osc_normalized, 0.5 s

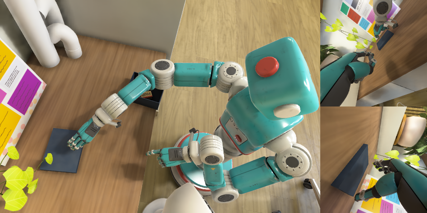R 581 -220 60, 57 -40 -72, 66 74 12, 63, tips 10 -8 81, 14 70 82, 3 70 83, -9 69 80, -19 67 68. L 390 -36 106, 28 -13 -95, -86 41 -31, 0, tips 22 -52 62, 19 -73 80, 4 -26 42, -6 -25 39, -15 -25 36. Camera 537 60 725, -33 -35 -88, -87 48 13

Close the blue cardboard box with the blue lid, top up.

[0.101, 0.035, -0.018, -0.087, 0.021, 0.094, -1.00, 0.000, 0.000, 0.000, 0.000, 0.000, 0.000, 0.000, 0.000, 0.000, 0.000, 0.000, 0.000, 0.000, 0.000, 0.000, 0.001, 0.002, 0.000, 0.000, 0.000, 0.000, 1.00, 0.000, 0.000, 0.000, 0.000, 0.000, 0.000, 0.000, 0.000, 0.000, 0.000, 0.000, 0.000, 0.000, 0.000, 0.000]
